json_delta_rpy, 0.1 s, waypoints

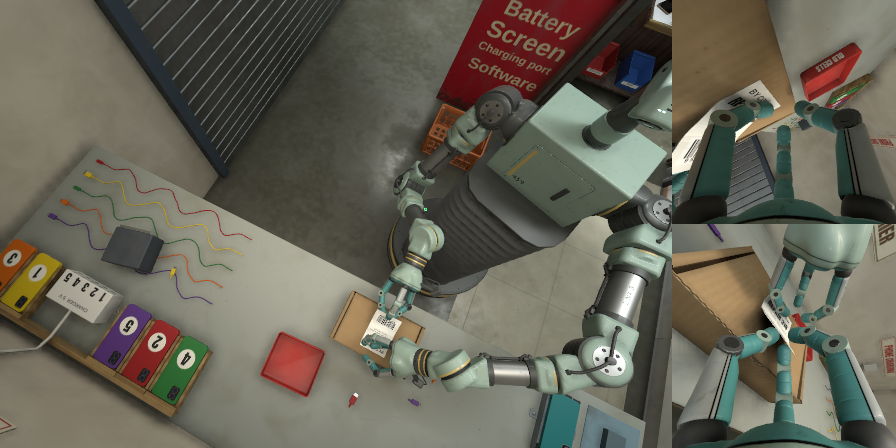R 603 -30 964, 91 31 -26, 40 -78 48, 13, tips 0 -15 147, 13 7 146, -13 7 147. L 709 -3 960, 41 -58 -70, 86 50 9, 28, tips 0 23 147, 18 -12 146, -19 -11 147. Base. Camera 755 -128 1857, -24 -21 -95, -72 69 3

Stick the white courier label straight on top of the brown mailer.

{"right": {"position": {"x": 1.1, "y": 1.4, "z": -0.6}, "grip": 0.10, "thumb": {"thumb_x": 0.0, "thumb_y": -0.1, "thumb_z": 0.0}, "index": {"index_x": 0.4, "index_y": 0.1, "index_z": 0.2}, "middle": {"middle_x": -0.3, "middle_y": 0.3, "middle_z": 0.2}}, "left": {"position": {"x": 1.1, "y": 1.7, "z": -6.3}, "rotation": {"roll": 0.1, "pitch": -0.2, "yaw": 0.0}, "grip": 0.26, "thumb": {"thumb_x": 0.0, "thumb_y": 0.3, "thumb_z": 0.1}, "index": {"index_x": 15.1, "index_y": 2.0, "index_z": 3.0}, "middle": {"middle_x": -0.3, "middle_y": -0.2, "middle_z": 0.1}}, "base": {"forward": -0.3, "left": 0.7, "turn_left": 0.0}}
